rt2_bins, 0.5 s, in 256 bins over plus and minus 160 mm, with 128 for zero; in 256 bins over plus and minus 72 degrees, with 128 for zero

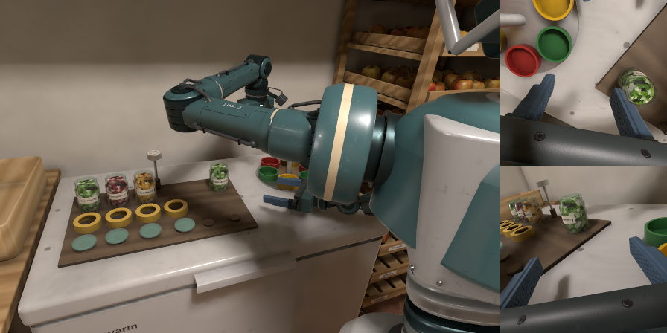R 339 363 48, 11 99 -10, 99 -11 0, 108. L 430 462 163, 1 0 -100, -87 49 -1, 69. Base. Camera -413 219 506, 85 25 -45, 31 -95 5

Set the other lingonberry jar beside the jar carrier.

0 128 128 128 128 128 128 5 65 200 126 129 128 143 95 128 128 128
